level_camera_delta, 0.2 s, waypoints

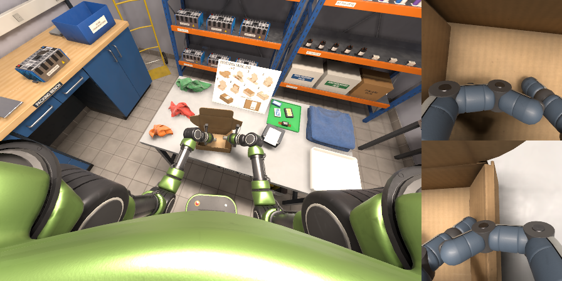R 134 817 425, -5 88 48, 99 9 -7, 1, tips 0 -22 145, 12 -21 98, -12 12 146. L -30 848 437, -3 92 39, 99 7 -9, 21, tips 0 38 146, 12 21 98, -12 -20 147. Base. Camera 872, 0 89 45, 100 0 0

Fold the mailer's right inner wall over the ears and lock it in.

R500501501500500500499t500526489i500500500m500491501 L499511498499500500501t500502501i500500500m500500501
